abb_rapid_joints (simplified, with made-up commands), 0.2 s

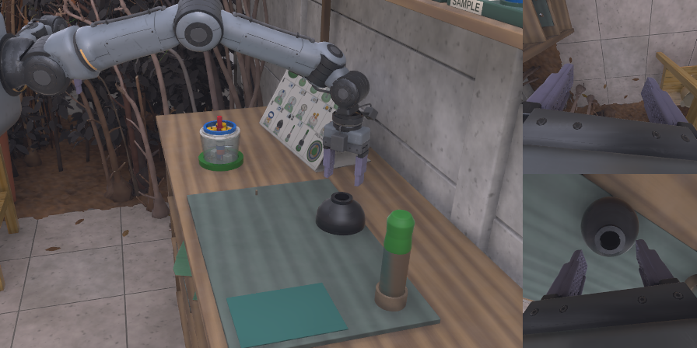R joints 11 112 -80 52 -38 55 -85, 50 -889 139, -1 0 -100, -55 -83 1, 68. L joints 63 -20 -10 40 -1 -105 23, 666 -11 140, 0 0 -100, 0 100 0, 94. Torso joints 735. Base. Camera -1105 -729 716, 89 3 -45, 3 -100 0
T_ROB_R: MoveAbsJ [11.3,111.9,-80.2,51.9,-37.8,54.8,-85.0], v10, fine, tool0;
T_ROB_R: g_MoveTo 68.1;
T_ROB_L: MoveAbsJ [63.3,-20.2,-9.6,40.4,-0.8,-105.4,23.0], v10, fine, tool0;
T_ROB_L: g_MoveTo 94.0;
Set_torso [734.9];
Set_base [0.0,0.0,0.0];

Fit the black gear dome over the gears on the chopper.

T_ROB_R: MoveAbsJ [12.5,110.4,-81.3,51.6,-37.0,53.5,-84.5], v30, fine, tool0;
